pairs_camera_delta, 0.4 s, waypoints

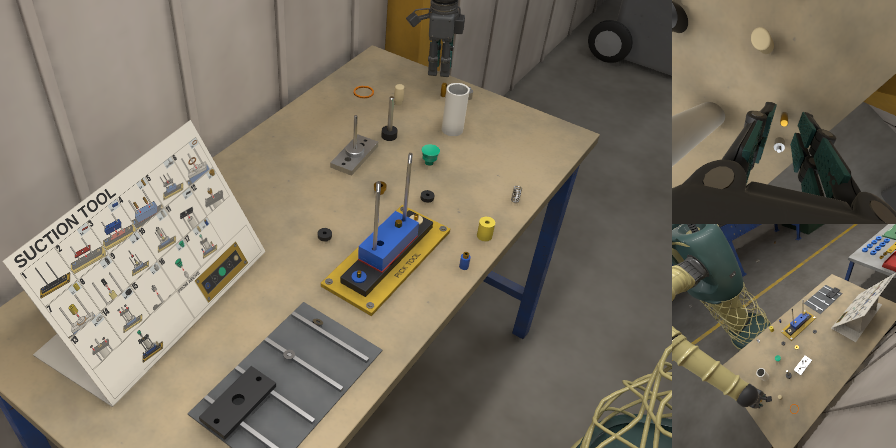R 256 -392 1802, 4 73 68, 24 -67 70, 32. Base. Camera 1058, 1 -72 -69

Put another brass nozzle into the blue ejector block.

position x=-2 y=+33 z=+39 rotation rx=+0.3 ry=+0.3 rz=+0.7 | base forward=+0 left=+0 turn_left=+0.0
